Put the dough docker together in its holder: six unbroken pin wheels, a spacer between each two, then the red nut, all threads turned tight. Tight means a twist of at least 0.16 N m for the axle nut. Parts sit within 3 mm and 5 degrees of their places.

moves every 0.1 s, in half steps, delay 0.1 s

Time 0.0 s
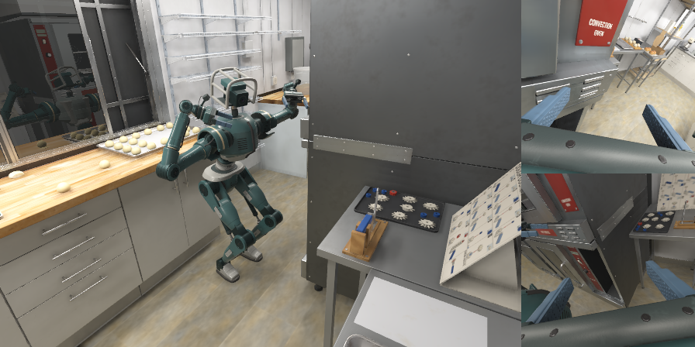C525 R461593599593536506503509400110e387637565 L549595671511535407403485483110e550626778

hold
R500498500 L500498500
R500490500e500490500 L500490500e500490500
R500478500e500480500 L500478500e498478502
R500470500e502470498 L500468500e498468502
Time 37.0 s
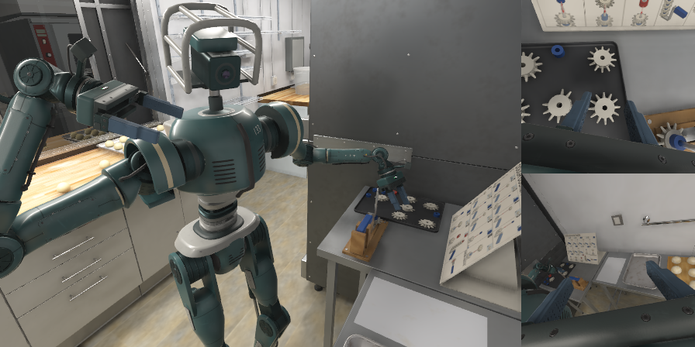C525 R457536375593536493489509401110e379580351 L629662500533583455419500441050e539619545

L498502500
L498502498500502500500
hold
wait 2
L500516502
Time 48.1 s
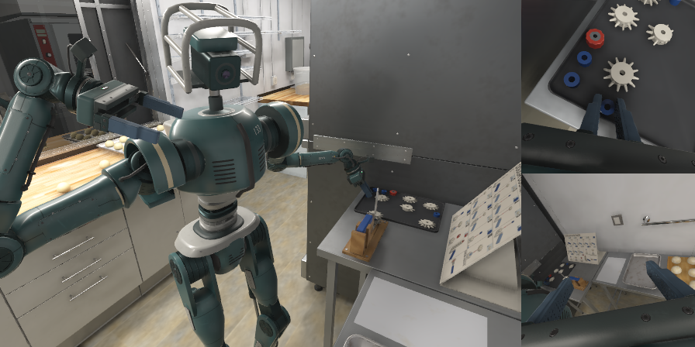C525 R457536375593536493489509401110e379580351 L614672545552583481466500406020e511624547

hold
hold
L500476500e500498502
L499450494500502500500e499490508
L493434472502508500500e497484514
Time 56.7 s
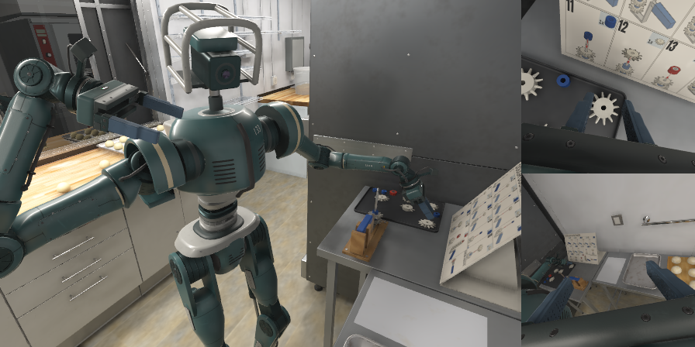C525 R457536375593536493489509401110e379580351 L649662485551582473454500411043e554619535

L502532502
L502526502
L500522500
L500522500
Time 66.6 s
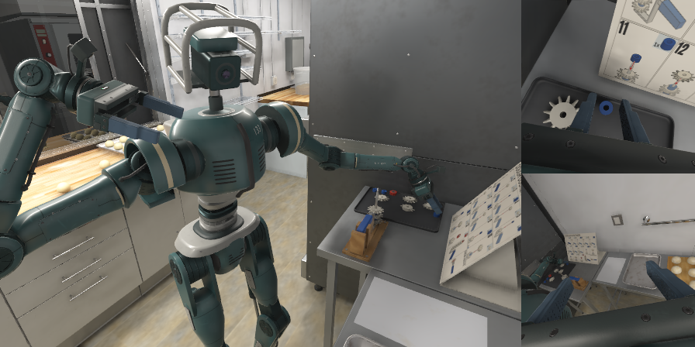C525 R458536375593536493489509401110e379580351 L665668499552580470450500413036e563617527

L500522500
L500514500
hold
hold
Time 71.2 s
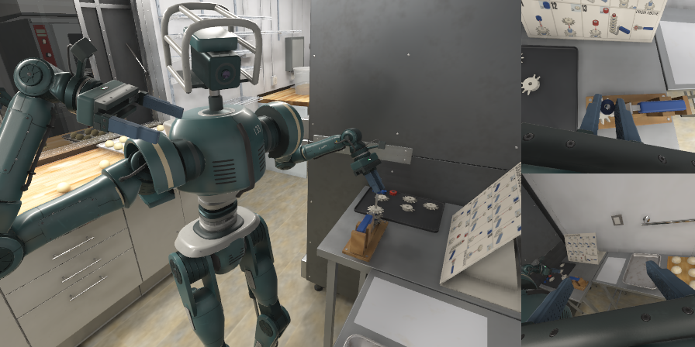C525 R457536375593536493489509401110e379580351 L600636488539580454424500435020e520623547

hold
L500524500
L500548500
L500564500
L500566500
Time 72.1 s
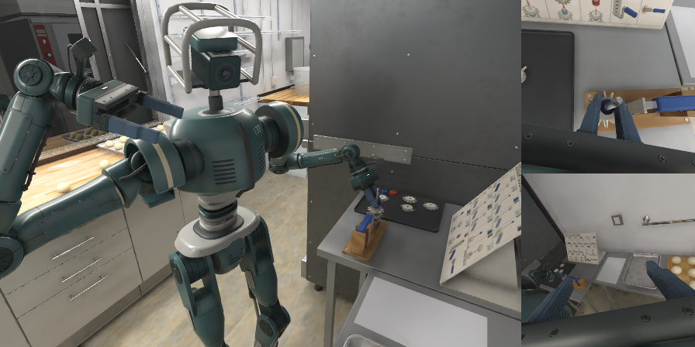C525 R457536375593536493489509401110e379580351 L600652488539580454424500435020e513626544

L500500500
hold
L500500500500500500513
hold
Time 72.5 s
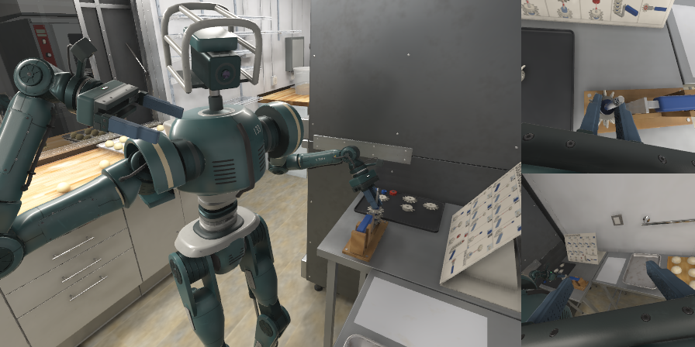C525 R457536375593536493489509401110e379580351 L600652488539580454424500435021e513626544

L500500500
hold
L500496502500500500516
L492480509
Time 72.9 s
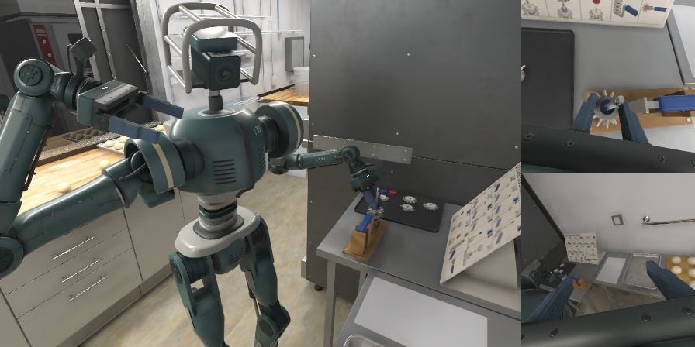C525 R457536375593536493489509401110e379580351 L600652488539580454424500435038e513626544

L484462519
L485452538500496500500
L492454551500490500500
L515480562500480502500
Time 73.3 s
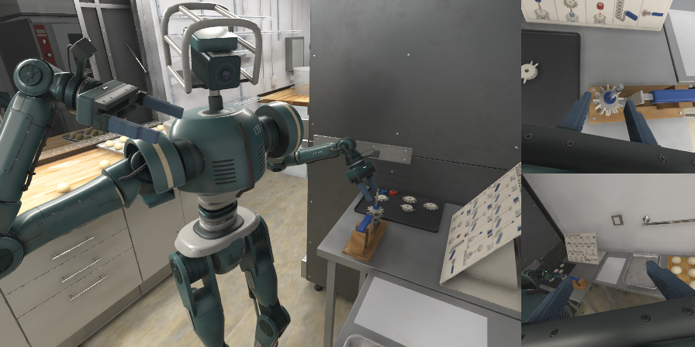C525 R457536375593536493489509401110e379580351 L597643495541580456426500432049e510623547

L536512568502470502500
L550530570502466502500
L552536571500466502500
L553536573500466502500
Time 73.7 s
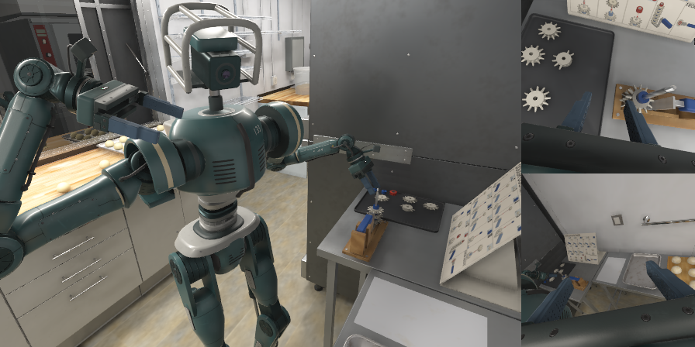C525 R457536375593536493489509401110e379580351 L607648510548581466444499417049e510624546

L553538573502464502500
L553538573504464501500
L551538573502464500500
L550536570502466502500
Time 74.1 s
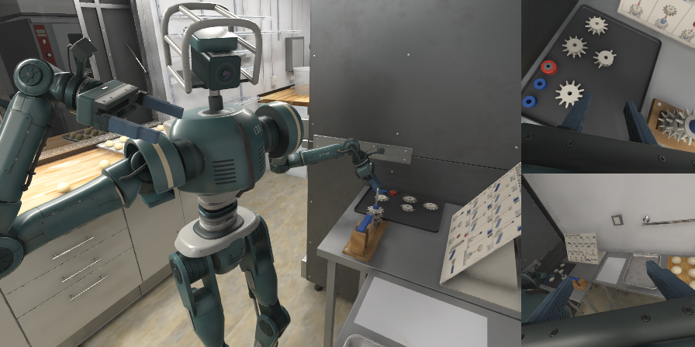C525 R457536375593536493489509401110e379580351 L617655524554582479464500407049e514626545

L547534566502468502500
L537524552502476500500
L526518535502482500500
L515508519
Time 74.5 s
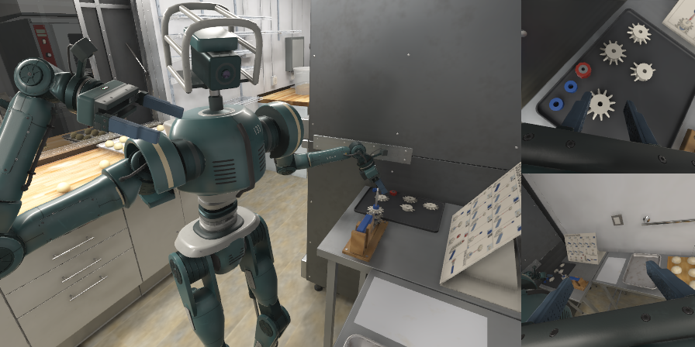C525 R458536375593536493489509401110e379580351 L626661537556583491485500401049e521627543

hold
hold
hold
L498516498
L498532498
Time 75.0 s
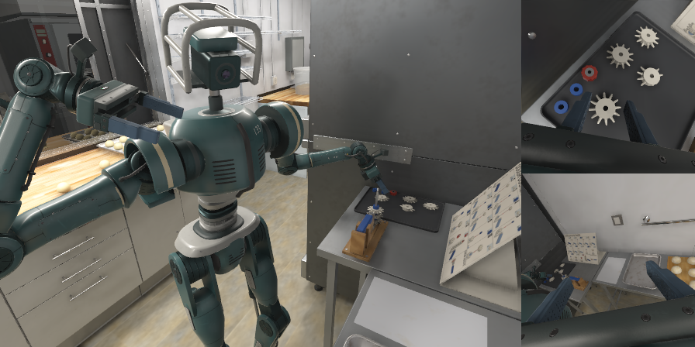C525 R457536375593536493489509401110e379580351 L626662538556583492486500401049e522627543

L500534498
L500526498
L500522500500498500500
L500520502
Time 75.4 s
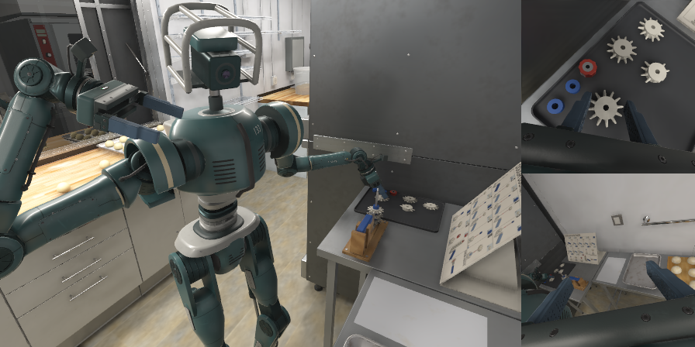C525 R457536375593536493489509401110e379580351 L626668538556583492486500401049e521629541

L500512500
hold
hold
L500500500500500500460
L500500500500500500460
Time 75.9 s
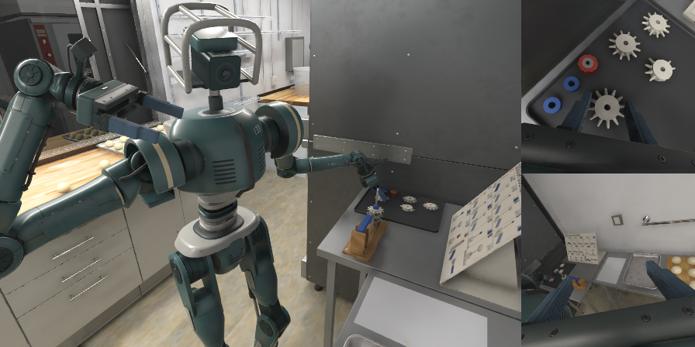C525 R457536375593536493489509401110e379580351 L626671538556583493487500401049e521629541

L500500500500500500460
L500500500500500500460
hold
hold
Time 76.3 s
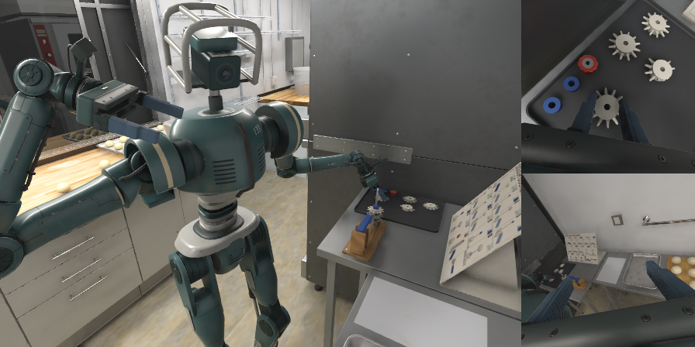C525 R457536375593536493489509401110e379580351 L626671538556583493487500401034e521629541

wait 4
L500502500
hold
hold
L498480500e500500500
L497456495500502500500e499496506
L488434475500510500500
L480426457500520500500
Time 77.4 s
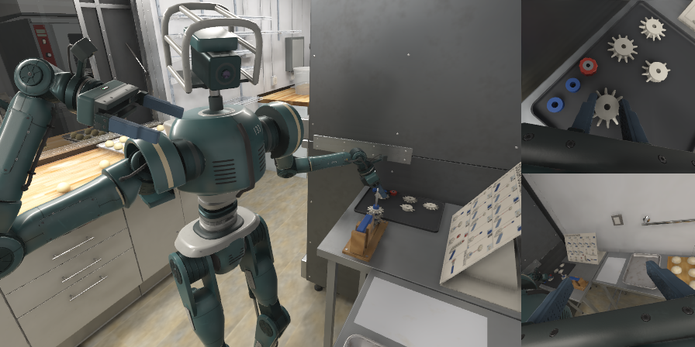C525 R458536375593536493489509401110e379580351 L626666537556583493487500401033e521629541

L470426442500528500500
L466430433500532500500
L465432428500532500500
L465434428500532500500
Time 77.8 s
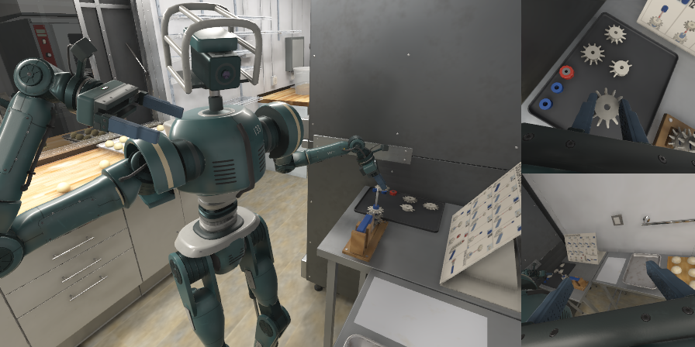C525 R457536375593536493489509401110e379580351 L620651526554583483469500405033e519625546

L462434430500532500500
L462434430500532500500
L463436428500532500500
L461440426498532502500
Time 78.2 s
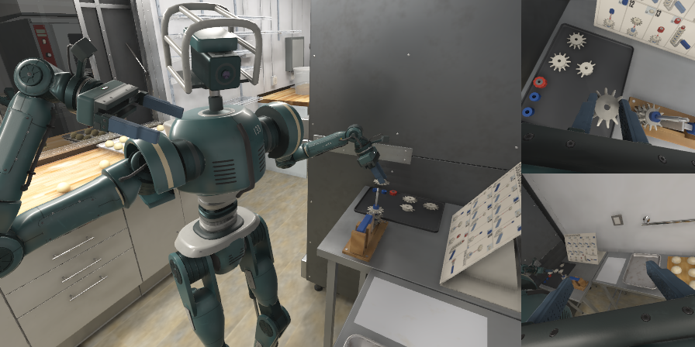C525 R457536375593536493489509401110e379580351 L612637511549582471448501414033e520621549

L458456421498532502500
L458474421500532500500
L465490436500524500500
L476498457500516500500
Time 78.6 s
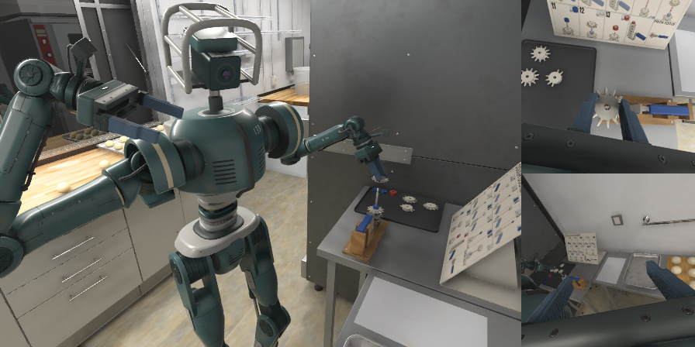C525 R457536375593536493489509401110e379580351 L603627494540583461430500429033e525618550

L486506475500510500500
L496510489
L499512496
L500510500
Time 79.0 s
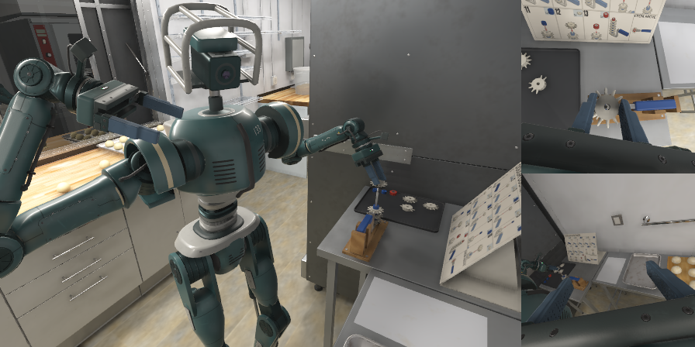C525 R457536375593536493489509401110e379580351 L600628488537583458424500435033e526619550

hold
L500502500
hold
hold
hold
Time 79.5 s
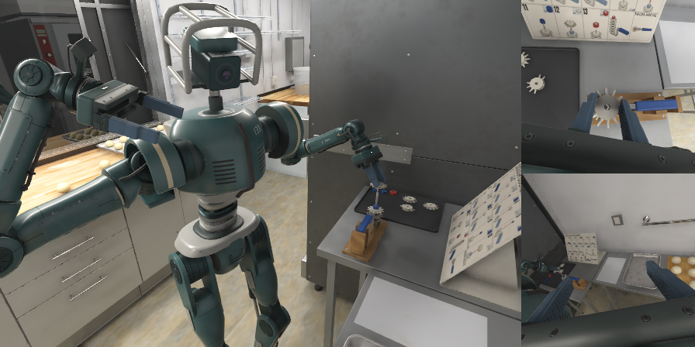C525 R457536375593536493489509401110e379580351 L600629488537583458424500435033e525619550

L500504500
L500508500
L500512500
L500512500
L500510500
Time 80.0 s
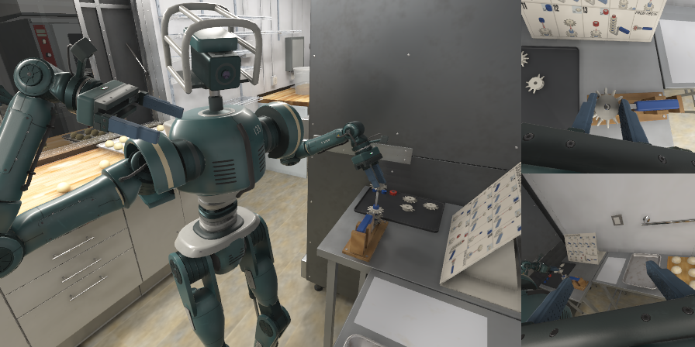C525 R457536375593536493489509401110e379580351 L600631488537583458424501435033e524619549

L500510500
L500512500
L500512502
L502510502
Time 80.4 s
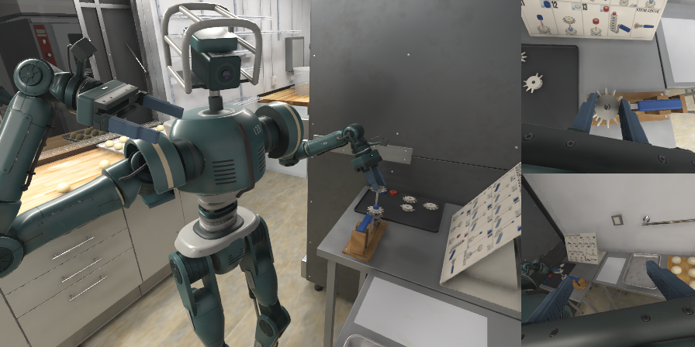C525 R457536375593536493489509401110e379580351 L600633488537583458424500435033e523620549

L502510500
hold
hold
hold
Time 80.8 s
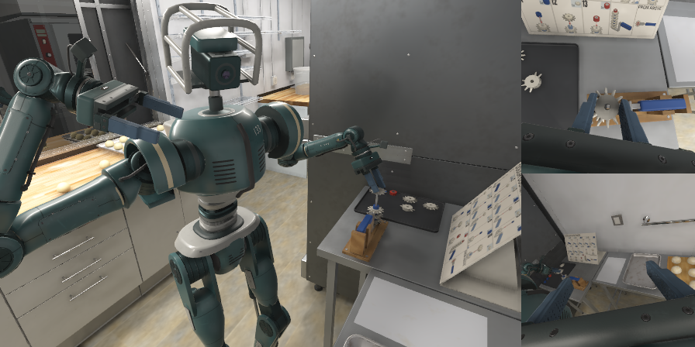C525 R457536375593536493489509401110e379580351 L600635488537583458424501435033e523620549

L500520500
L500542500
L500554500
L500554500
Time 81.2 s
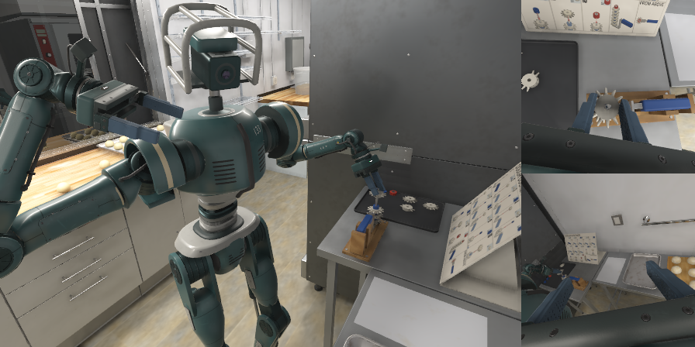C525 R457536375593536493489509401110e379580351 L600639488537583458424500435033e521621548

L500542500
L500528500
hold
L500504500
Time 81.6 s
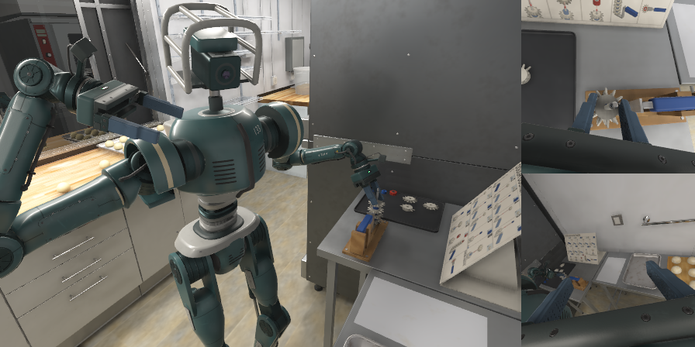C525 R457536375593536493489509401110e379580351 L600648488537583458424501435033e517623547

hold
hold
L500500500500500500514
hold
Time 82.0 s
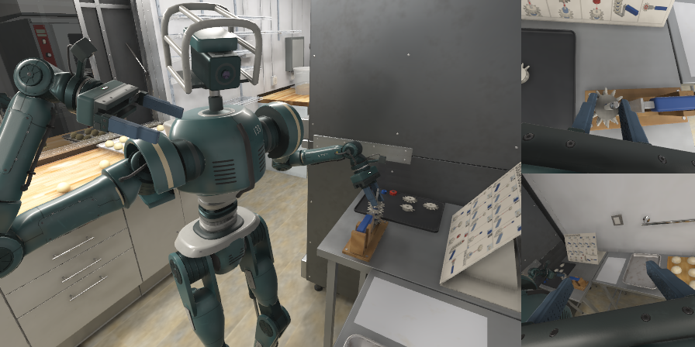C525 R457536375593536493489509401110e379580351 L600649488537583458424500435034e517624547

hold
hold
L495488505
L487466516
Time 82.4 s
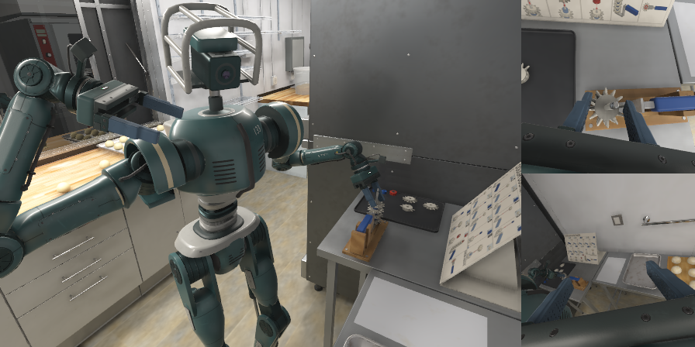C525 R457536375593536493489509401110e379580351 L600649488537583458424500435047e517624547

L480450531500498500500
L475446546500494500500
L479460555500484500500
L489488557500472500500
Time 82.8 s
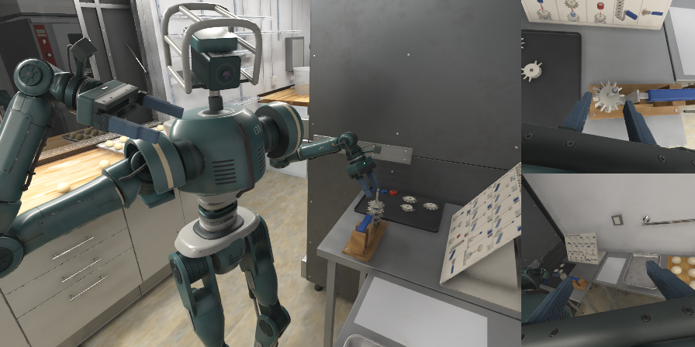C525 R457536375593536493489509401110e379580351 L596638496539583459427501432047e511621550

L504510556500464500488
L518522558498462500500
L528528566498462500500
L537532574500464500500
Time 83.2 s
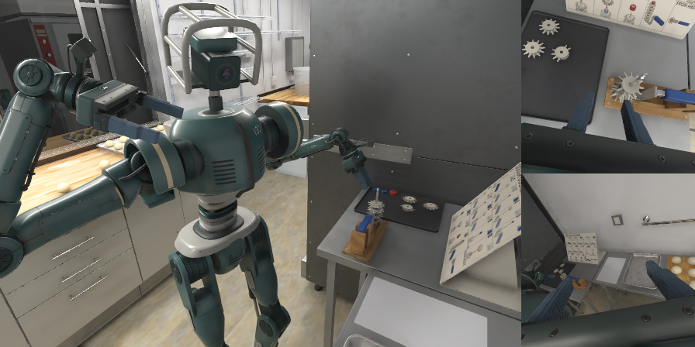C525 R457536375593536493489509401110e379580351 L596640507547582468444500417037e505622548

L542532577500464500500
L545532576500462500500
L546532572500462500500
L544530567500462500500
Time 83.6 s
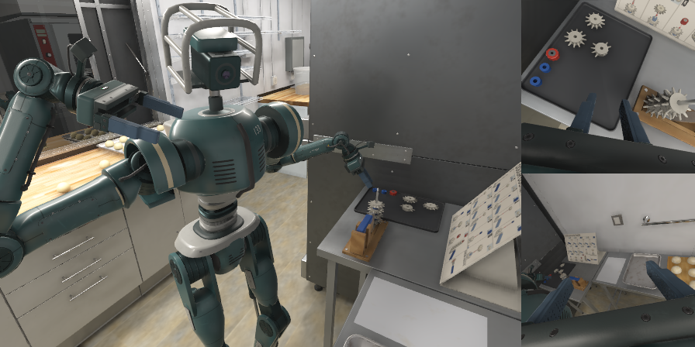C525 R457536375593536493489509401110e379580351 L605647523554582482468500405035e505625546

L541530565502462500500
L541528565502462498500
L540528567500462498500
L540528567500462500500
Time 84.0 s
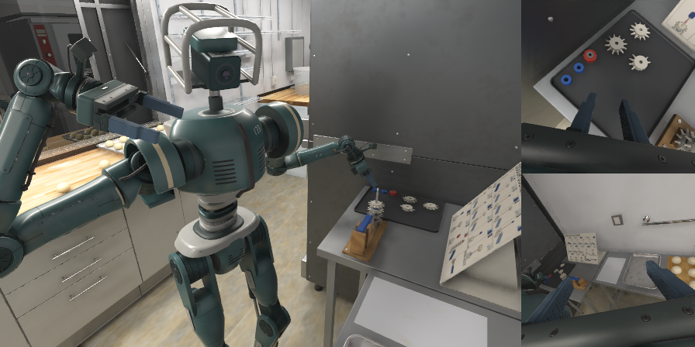C525 R457536375593536493489509401110e379580351 L614653537557582498496500400035e511628543

L539528564500464500500
L537528562500464500500e540512481
L533524553500468500500
L525518539500476500500
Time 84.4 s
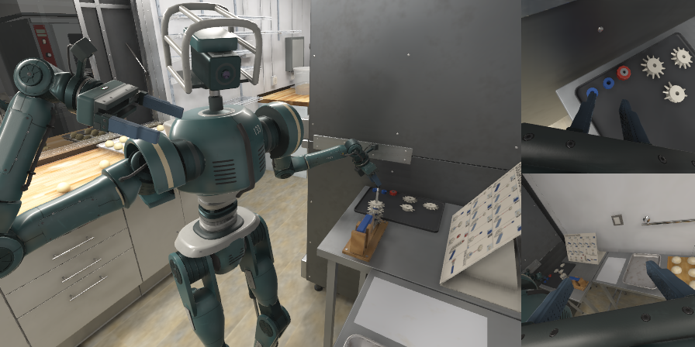C525 R457536375593536493489509401110e379580351 L622659551556582513523500403035e519630540

L514510525502486498500
hold
L500500502500498500500
hold
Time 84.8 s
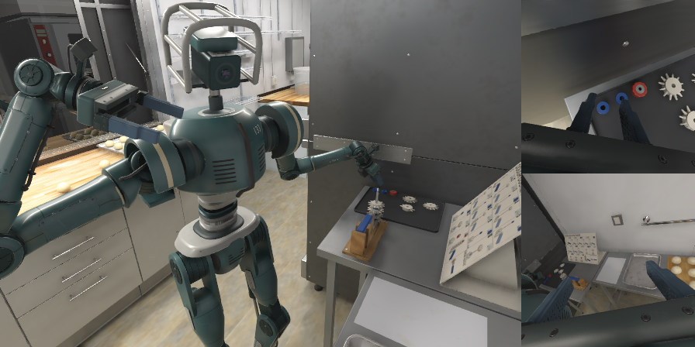C525 R457536375593536493489509401110e379580351 L626662557554582520534500406035e523631539

hold
L500516498
L500530498
L500532500
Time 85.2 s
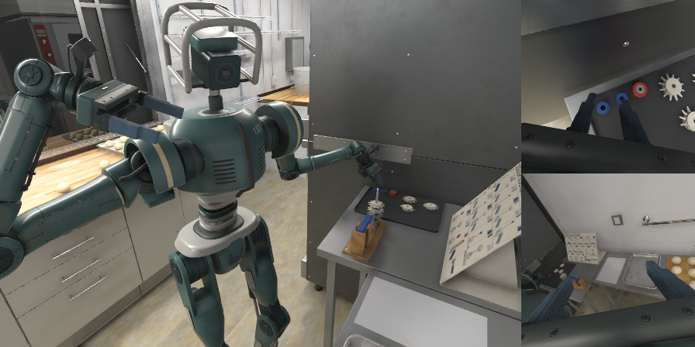C525 R457536375593536493489509401110e379580351 L626663557554582520535500406035e523631538

L500526500
L500524498
L500522500
L500512500
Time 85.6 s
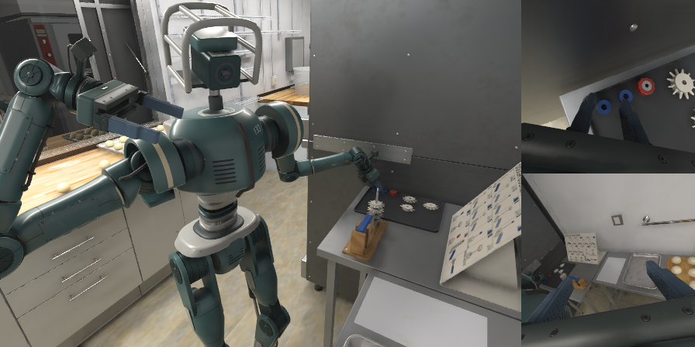C525 R457536375593536493489509401110e379580351 L626669557554582520535500406035e522632537

L500504500
hold
L500500500500500500464
hold
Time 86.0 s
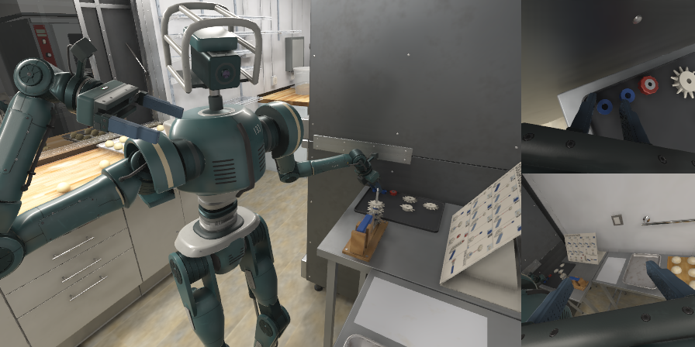C525 R457536375593536493489509401110e379580351 L626671557554582520535500406035e522633537

hold
hold
hold
hold
L500478498500508500500
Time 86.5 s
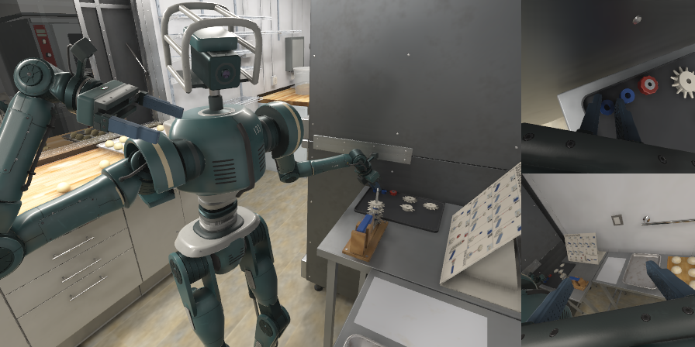C525 R457536375593536493489509401110e379580351 L626671557554582520535500406021e522633537

L501452496500518500500
L498432487500528500500
L494426477500532500500
L489428463500536500500
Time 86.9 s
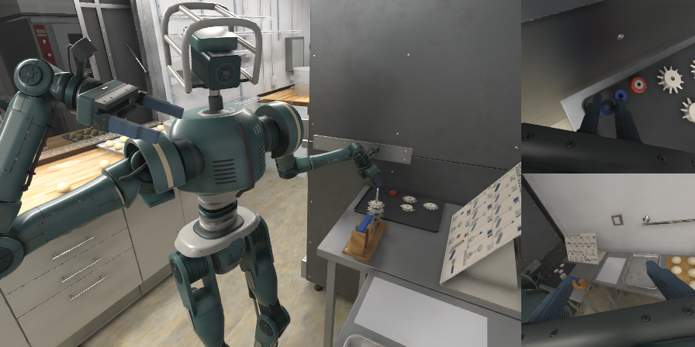C525 R457536375593536493489509401110e379580351 L626662555556582513523500403021e521629541

L483434448500536500500
L476444432500536500500
L472454423500536500500
L469458417500538500500e489496506
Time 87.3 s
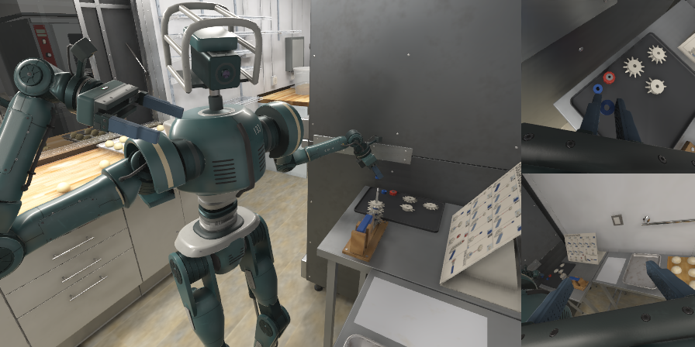C525 R457536375593536493489509401110e379580351 L622647543557582497494500400021e518624547

L469458415500538500500
L469458415500536500500
L467458414498536500500
L467460414498536500500
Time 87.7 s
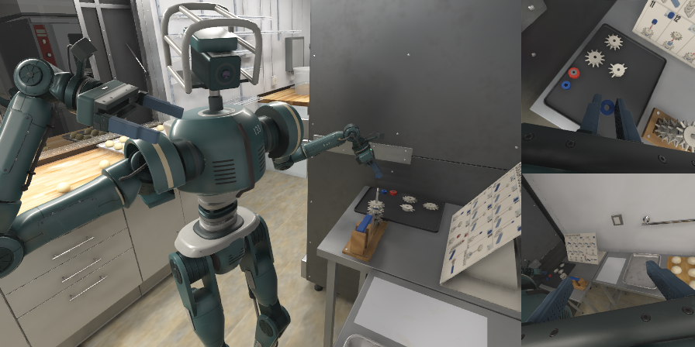C525 R457536375593536493489509401110e379580351 L616639527555582484470501404021e517623548

L467460414500536500500
L468462413500536502500
L466466412500538502500
L465476414500536500500
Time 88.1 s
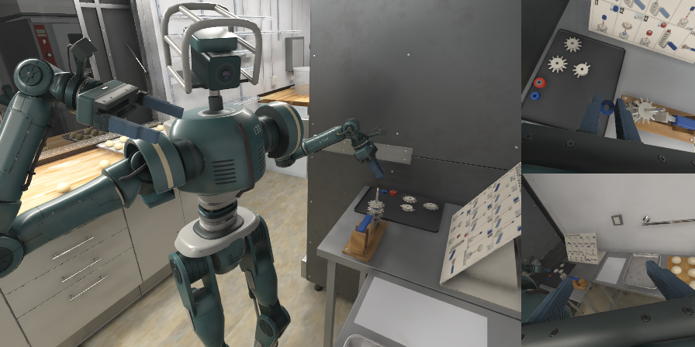C525 R457536375593536493489509401110e379580351 L608630508549582469446500416021e520620549

L467486418500534500500
L473496436498526500500
L482502456498518500500
L491506474500510500500
